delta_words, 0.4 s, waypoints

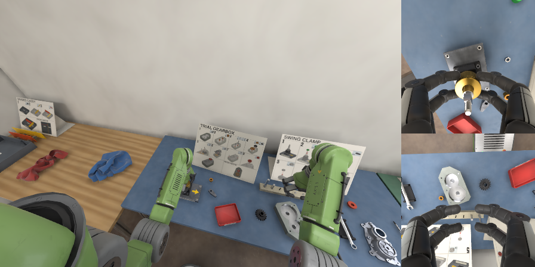R 407 608 281, 0 100 0, -97 0 24, 22, tips 18 -19 131, 18 19 130, -18 19 130, -18 -19 131. L -80 761 403, 0 100 0, 49 0 87, 24, tips 18 20 130, 18 -20 130, -18 -20 131, -18 21 131. Base. Camera 839, 0 67 74, 100 0 0

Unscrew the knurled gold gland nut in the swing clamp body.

R away 1t500500500i500500500m500500500r500500500 L away 1 ccw 56 tipleft 1 close 15t500494497i500512494m500514493r500486493 B500500500
